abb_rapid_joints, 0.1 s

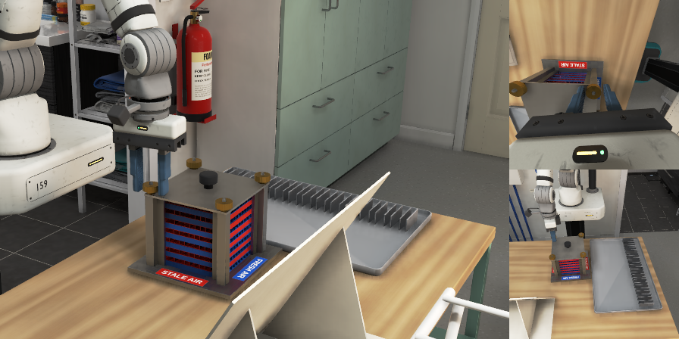R joints 11 17 128 0 35 69, 451 -77 157, 0 0 -100, -99 -17 0, 35. Torso joints 599. Base. Camera 1181 -1059 643, -45 82 -35, 87 49 3
MoveAbsJ [11.1,17.1,127.7,0.1,35.0,69.3], vmax, fine, tool0;
g_MoveTo 35.1;
Set_torso [599.3];
Set_base [0.0,0.0,0.0];

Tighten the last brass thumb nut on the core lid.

MoveAbsJ [11.2,17.0,127.6,0.2,35.2,39.7], vmax, fine, tool0;
Set_base [-0.1,0.0,0.0];
